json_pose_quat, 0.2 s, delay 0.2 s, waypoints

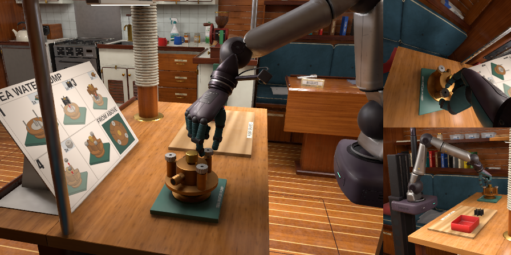R 489 292 117, -1 0 -100, 47 88 -1, 18, tips 15 24 124, 15 70 125, 7 43 73, -10 40 66, -21 40 59. Base. Camera 342 964 432, 25 -90 -36, -96 -27 1
{"arm": {"position": [0.489, 0.292, 0.117], "rotation": [0.006, -0.242, -0.970, 0.004], "gripper": 0.018, "thumb": [0.015, 0.024, 0.124], "index": [0.015, 0.070, 0.125], "middle": [0.007, 0.043, 0.073], "ring": [-0.010, 0.040, 0.066], "little": [-0.021, 0.040, 0.059]}, "base": [0.000, 0.000, 0.000]}

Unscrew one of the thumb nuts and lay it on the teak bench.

{"arm": {"position": [0.489, 0.292, 0.116], "rotation": [0.003, -0.538, -0.843, 0.000], "thumb": [0.015, 0.023, 0.124], "index": [0.015, 0.068, 0.125], "middle": [0.007, 0.043, 0.074], "little": [-0.021, 0.039, 0.059]}}
